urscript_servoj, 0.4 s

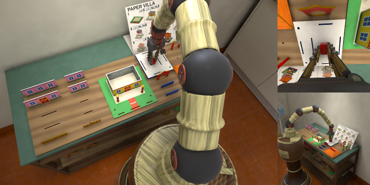R joints 46 44 29 73 0 33 -22, 484 -470 63, 0 0 -100, 42 91 0, 23. Torso joints 329. Base. Camera 120 173 984, 27 -39 -88, -76 -65 6
servoj([0.8045, 0.7755, 0.5069, 1.2684, 0.0026, 0.5824, -0.3769])
rq_move(210)
set_torso([0.329])
set_base([0.000, 0.000, 0.0000])

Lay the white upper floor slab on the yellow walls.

servoj([0.8034, 0.7549, 0.5055, 1.2797, 0.0005, 0.5902, -0.3741])
rq_move(218)
set_base([0.000, 0.000, 0.0001])
